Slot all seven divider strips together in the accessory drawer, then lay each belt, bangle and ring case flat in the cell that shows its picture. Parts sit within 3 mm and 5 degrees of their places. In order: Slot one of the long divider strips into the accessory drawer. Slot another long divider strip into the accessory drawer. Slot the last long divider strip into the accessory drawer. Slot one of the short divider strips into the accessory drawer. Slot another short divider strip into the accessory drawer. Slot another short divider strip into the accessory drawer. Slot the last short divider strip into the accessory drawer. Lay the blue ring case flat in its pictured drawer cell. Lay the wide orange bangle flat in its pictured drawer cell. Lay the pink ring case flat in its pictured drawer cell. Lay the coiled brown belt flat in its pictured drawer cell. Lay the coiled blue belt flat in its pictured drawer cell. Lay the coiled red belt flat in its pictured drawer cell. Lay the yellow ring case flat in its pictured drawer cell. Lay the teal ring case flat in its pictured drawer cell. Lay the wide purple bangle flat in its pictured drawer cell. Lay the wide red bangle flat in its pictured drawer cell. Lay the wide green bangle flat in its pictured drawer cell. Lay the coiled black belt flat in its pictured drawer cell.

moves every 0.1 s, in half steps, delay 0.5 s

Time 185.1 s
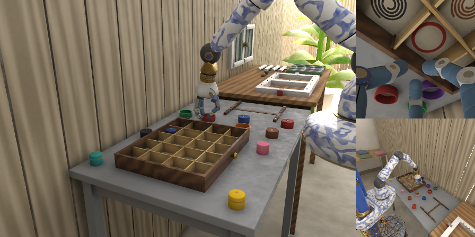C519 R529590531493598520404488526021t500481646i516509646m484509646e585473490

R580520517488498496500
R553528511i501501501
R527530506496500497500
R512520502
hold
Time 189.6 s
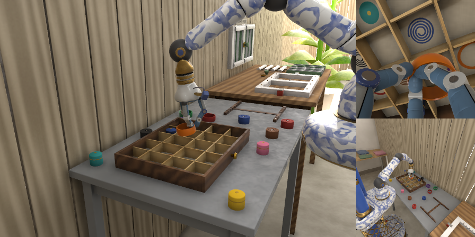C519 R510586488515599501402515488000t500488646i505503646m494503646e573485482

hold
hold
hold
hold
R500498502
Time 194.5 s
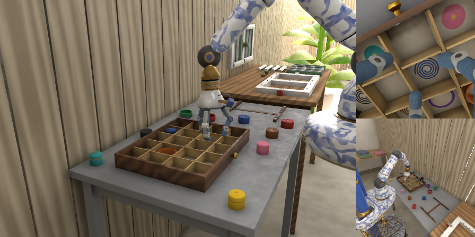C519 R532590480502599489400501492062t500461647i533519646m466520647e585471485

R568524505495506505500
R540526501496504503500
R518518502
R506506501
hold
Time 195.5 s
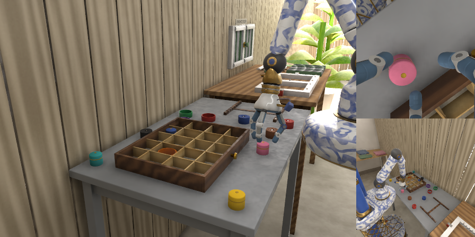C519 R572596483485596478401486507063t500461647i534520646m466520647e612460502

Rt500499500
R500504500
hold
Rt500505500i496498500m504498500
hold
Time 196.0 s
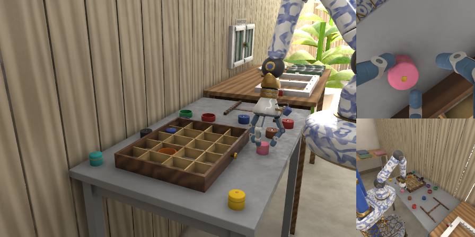C519 R572600484485596478401487507057t500464646i532518646m468518646e609463505

Ri496498500m504498500
Rt500505500i496498500m504497500
Rt500505500i496498500m504497500
Ri496498500
Rt500502499i498498499m503498499
Rt500505498i494497498m508495497
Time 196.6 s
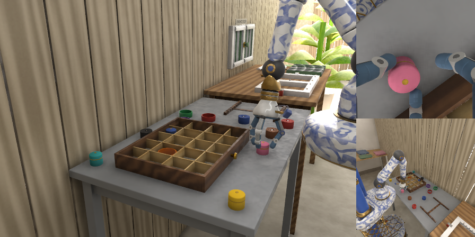C519 R572601484485597479401486508053t500466646i530517646m470517646e607464505

Ri494497498m508494497
Rt500507498i494496498m509493497
Rt500507498
Rm506492497
hold
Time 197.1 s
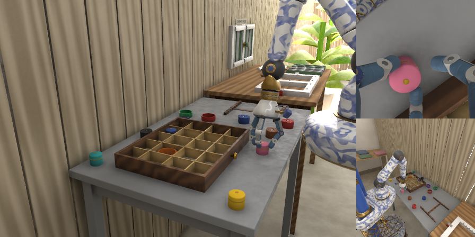C519 R572601484485597479401486508045t500470647i525515646m473516647e607464505

R500488500
R500466500
R496442497500502500500
R489422492500506500500t500507498m505491498
R462430479498518500500
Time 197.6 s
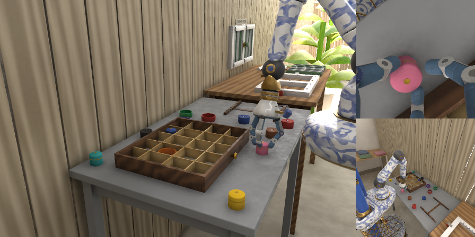C519 R572601484485597479401486508038t500470646i519510644m476517646e607464505

R423458459498538500500
R396482446500552500500
R391494439500560500500
R393498439500564502500
R391498441500566502500
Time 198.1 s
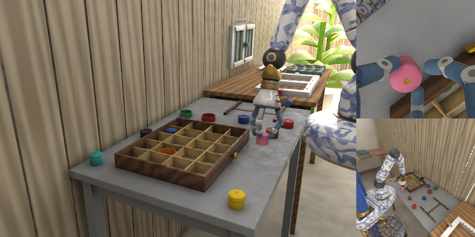C519 R571590483485597479401486509038t500470646i518510644m476517646e616456497

R395500444500562502500
R406504449500552502500m506490497
R427510460502538502500
R447518471502526502500
R470516486502514502500
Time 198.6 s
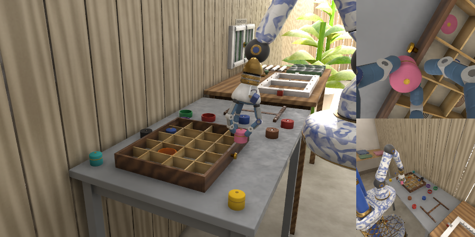C519 R546584470478597487416488554038t500471646i518510644m475516647e605455479

R486508496
hold
R500500502500500502500
hold
hold
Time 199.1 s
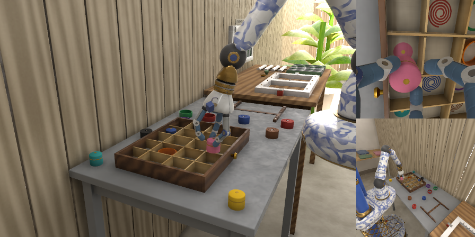C519 R523587457475597497446488583038t500470646i518510644m474516647e591463458

R500516498
R498534498
R498544500
R500544500
R500534500
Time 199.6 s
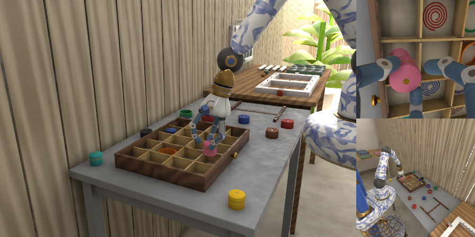C519 R521588457473596498448487585038t500470646i518510644m474516647e590464457

R500524502t500505499m505493498
R500512500t500502499m502498499
Rt500499500m499500500
Rt500499500i501501500m499501500
Rt500498500i502501500m498501500
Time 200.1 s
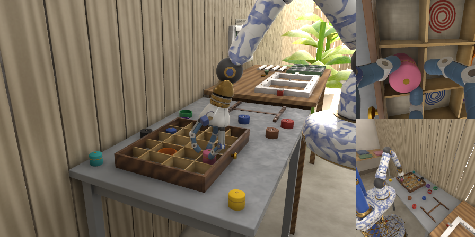C519 R521596457474596498448487585038t500470646i518510644m474516647e585469457

Rt500498500i503502500
hold
Rt500500499i504503501
Rt500501500i506503502m500499500
Ri506504502
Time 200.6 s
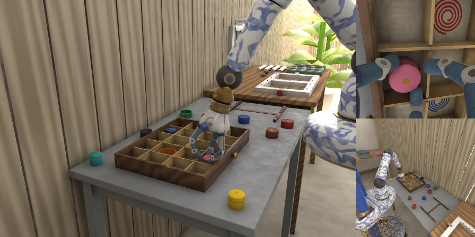C519 R521600457473596498448487585041t500468647i519510644m473517647e582471458

Ri505503502
hold
hold
R502478500t500499500
R505456505t500497500i502501500m498501500
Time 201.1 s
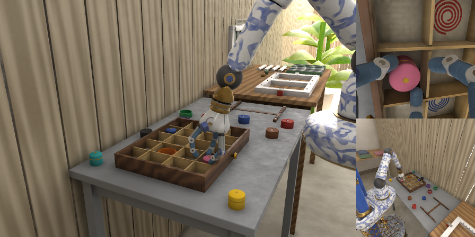C519 R521600457473596498448487585047t500468646i525514645m472517647e582471458

R529452528500496500500t500492500i507504500m493504500
R555464554500492500500t500487500i512507500m488506500
R575480575500488500500m490505500
R588492584500486500500
R593498589500482502500
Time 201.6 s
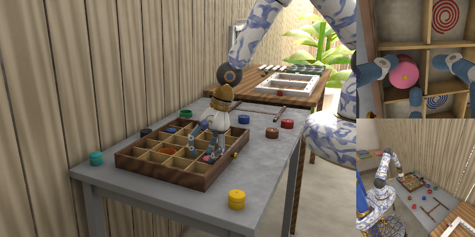C519 R521596457473596498448487585049t500468647i528516646m472517647e584470457

R595500591500482502500
R593502591500482500500
R591502589498482500500
R593502589498482500500
R595500591498482502500
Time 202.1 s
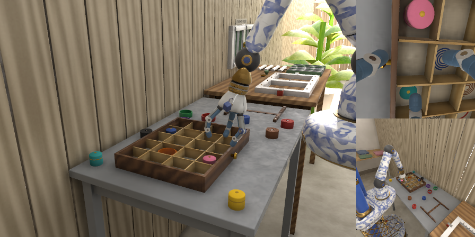C519 R539590474472596496440486579075t500454647i539522646m461522647e596459472

R595500591498484502500
R591502589500484500500
R584508582500486500500
R571514570500490500500
R552522549500494500500
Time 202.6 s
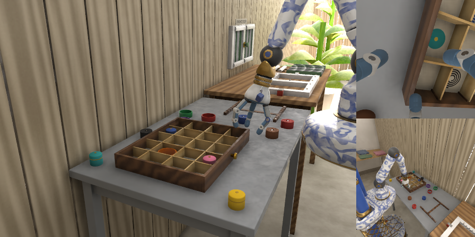C519 R564590498471595490427485567076t500454647i540523646m461522647e616457498

R531528528
R514520514500500498500
R503506504500500498500
hold
hold
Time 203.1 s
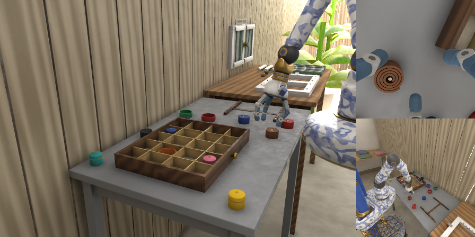C519 R586592519471595486419483557076t500454647i540523646m461522647e640461514

R500516502t500501500m501500500
R500530502502500500500t500504499i495497499m505497499
R499532504t500501500i499499500m501500500
R502528502
R502516500
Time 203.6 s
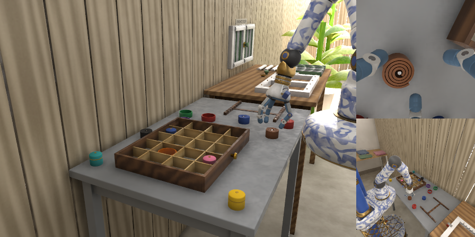C519 R588595522472595486419484556076t500454647i540523646m461522647e642464518

R500504500
hold
Rt500503500i498499500m503498500
Rt500505500i496498500m504497500
Rt500505500m504497500
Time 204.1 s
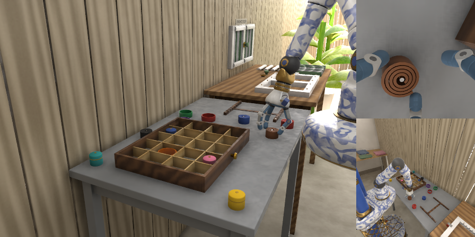C519 R588602522471595486419484556072t500456647i538521646m462522647e639468523

Rt500505500i496498500m505497500
Rt500505500i496498500m505497500
Rt500505500i496498500
Rt500502500i498499500
Rt500505499i495497499m506495498
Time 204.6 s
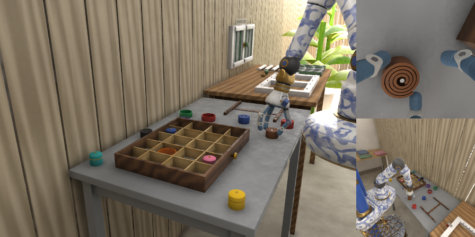C519 R588602522471595487419483556067t500459647i536521646m464520647e639468523

Rt500506498i493496498m509493497
hold
Rt500509498i494497499m509492497
hold
Rm507491498
R500496500t500507498i500499500m506490498
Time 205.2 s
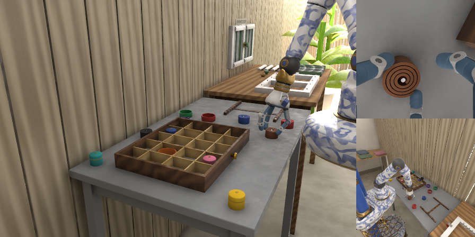C519 R588602522471595487419483556058t500462647i530517646m468520647e639468523

R500478500i502501500m505491498
R498458500t500505499i503502501m504492499
R492436497t500504499i503502501m503492499e530462454
R478424497t500505499e525460447
R441442492t500506499m505492498
